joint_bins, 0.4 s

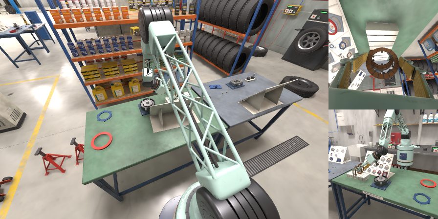R joints 1 59 93 -75 49 -23, 910 -263 980, 12 -74 -67, 98 0 18, 125. Torso joints 280. Base. Camera 55 179 1712, 66 -27 -71, -38 -93 0

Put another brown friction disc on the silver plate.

140 112 129 188 88 71 172 128 128 128 128
